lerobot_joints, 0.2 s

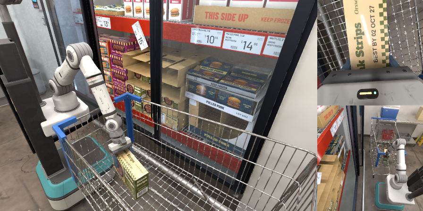R joints 81 46 109 -36 8 48, 129 -576 602, -3 -34 -94, -100 9 0, 79. Torso joints 308. Camera -211 -1199 1369, 59 62 -51, 73 -68 1
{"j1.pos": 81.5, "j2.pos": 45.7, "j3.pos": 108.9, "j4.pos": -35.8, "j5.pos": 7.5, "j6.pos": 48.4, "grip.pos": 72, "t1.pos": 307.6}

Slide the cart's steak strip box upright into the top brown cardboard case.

{"j1.pos": 81.3, "j2.pos": 44.2, "j3.pos": 109.3, "j4.pos": -33.7, "j5.pos": 8.6, "j6.pos": 46.1, "grip.pos": 63, "t1.pos": 307.7}
